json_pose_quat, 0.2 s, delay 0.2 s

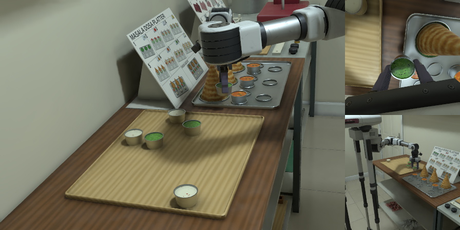R 613 -130 82, 1 0 -100, 33 -94 0, 54. Base. Camera 267 1252 631, 33 -85 -41, -94 -32 -10
{"arm": {"position": [0.613, -0.130, 0.082], "rotation": [0.001, 0.986, 0.167, 0.005], "gripper": 0.054}, "base": [0.000, 0.000, 0.000]}

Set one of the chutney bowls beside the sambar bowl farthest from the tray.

{"arm": {"position": [0.585, -0.228, 0.084], "rotation": [0.004, 0.999, 0.051, 0.005], "gripper": 0.051}}
